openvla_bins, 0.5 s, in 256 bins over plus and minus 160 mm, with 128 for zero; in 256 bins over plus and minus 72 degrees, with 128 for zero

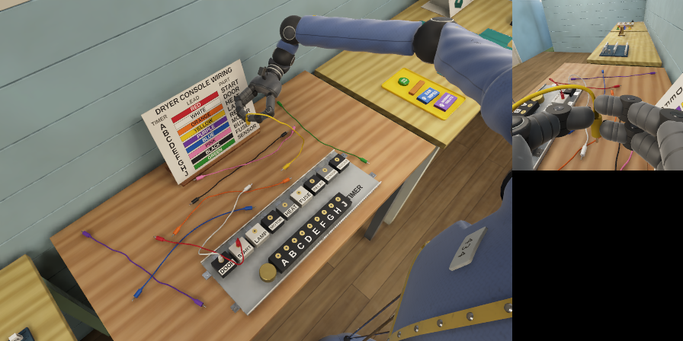R -32 -169 1101, -48 85 -22, -83 -36 43, 2, tips 0 -15 159, 15 5 160, -15 13 161. Base. Camera 1031, -2 -60 -80

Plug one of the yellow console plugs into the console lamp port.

113 229 108 119 116 121 0 128 128 128 128 128 128 128 128 128 128 128 128
